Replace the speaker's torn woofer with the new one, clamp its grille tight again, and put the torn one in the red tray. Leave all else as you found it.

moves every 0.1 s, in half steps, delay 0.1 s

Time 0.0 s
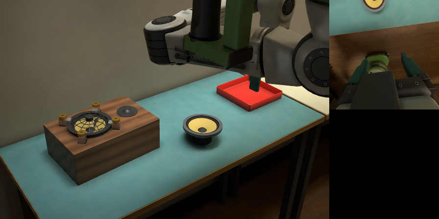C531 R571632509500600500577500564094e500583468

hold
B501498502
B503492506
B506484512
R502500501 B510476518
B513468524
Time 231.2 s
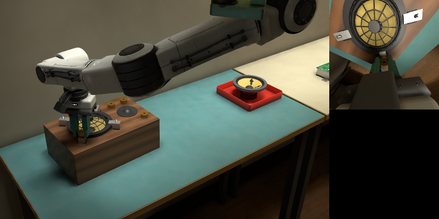C531 R436674506500600500593500464023e485590445

R500500500500614500500e497488500
R500500500500614500500
R500500500500614500500
R500500500500616500500e497492500
R500500500500616500500
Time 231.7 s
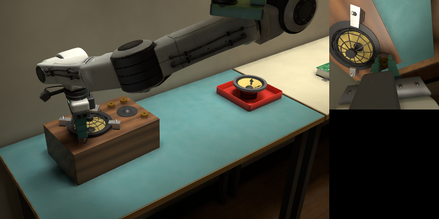C531 R436674506500600500515500401023e484588445

R500500500500608500510
R500500500500572500509e500496500
R500500500500532500500
hold
hold
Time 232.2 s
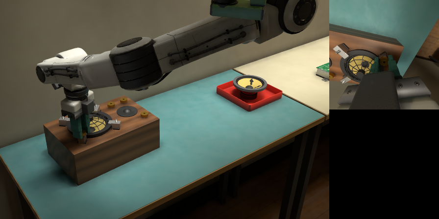C531 R436674506500600500452500412032e484587445

hold
hold
hold
R502498501500454500500
R502498501500408500500e501502498
R500500500500388500500
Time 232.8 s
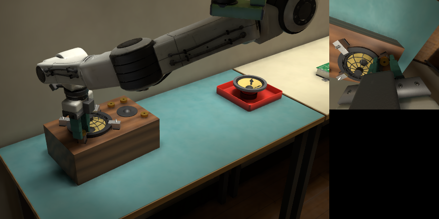C531 R436674506500600500482500402032e484588445

R500500500500386500500e501502498
R501500498500384500500
R500498500500384500500
R500498500500384500500e503508500
R500500500500386500500
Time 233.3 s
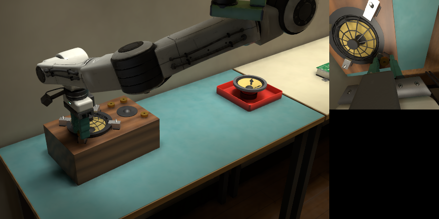C531 R436674506500600500577500436032e485589445

R500500500500386500500e501502498
R501500498500386500500
R500498500500386500500
R500500500500384500500e503508500
R500500500500384500500
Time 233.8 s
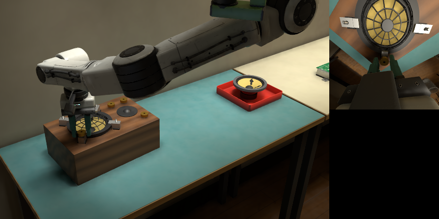C531 R436674506500600500593500535032e486591444

R500500500500386500500
R503500500500386500500e506514499
R500498500500384500500
R500498500501384498500e503508500
R502500501501386498500
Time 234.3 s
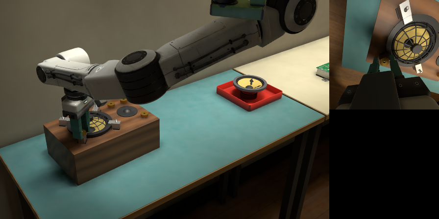C531 R436674506500600500515500599032e487595444

R500498500500386500500
R500500500500386500500e504512501
R500500500500386500500
R500500500500386500500
R502500501500384500500e504514501
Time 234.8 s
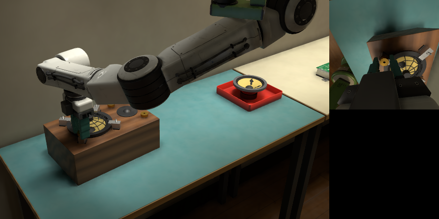C531 R436674506500600500422500562032e488599444

R503500500500384500500
R500498500500386500500
R500498500500392500484e506514502
R500500500500428500500
R500500500500468500500
